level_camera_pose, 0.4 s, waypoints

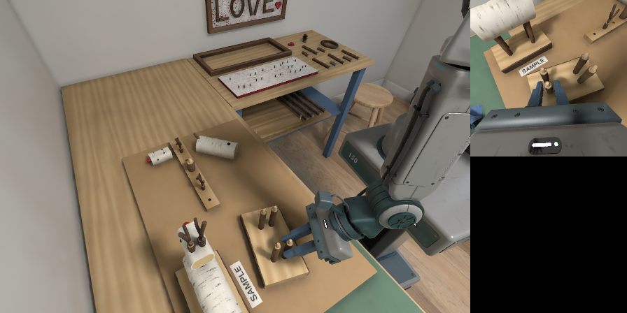R 120 523 230, -67 74 -2, -2 1 100, 22. Camera 619, 0 72 69, 100 -1 0
R530631307433574498498501600022

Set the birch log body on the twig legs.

R533623308433574498498501600073
